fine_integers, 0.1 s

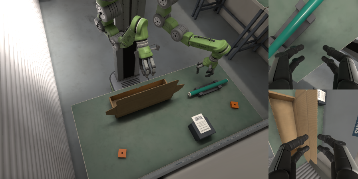R 501 -120 1191, 64 0 -77, 77 0 64, 24, tips 18 -20 147, 18 20 146, -18 20 146, -18 -20 146. L 502 354 964, -1 -6 -100, -70 -71 4, 51, tips 18 34 147, 18 -34 147, -18 -34 147, -18 34 147. Base. Camera 933 -417 1936, -43 22 -88, 38 92 4
50055,-11974,119136,18202,18135,6622,2395,1842,-2027,14651,1842,1968,14644,-1842,1968,14644,-1842,-1965,14643,50227,35407,96444,28585,-11651,259,5139,1842,3380,14664,1842,-3359,14672,-1842,-3360,14673,-1842,3357,14673,0,0,0

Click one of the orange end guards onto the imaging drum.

49992,-11951,119148,18199,18135,6616,2427,1842,-2024,14656,1842,1951,14677,-1842,1951,14677,-1842,-1948,14676,51218,35557,96885,28102,-12836,195,5178,1842,3369,14694,1842,-3439,14689,-1842,-3439,14689,-1842,3436,14690,-23,5,-1
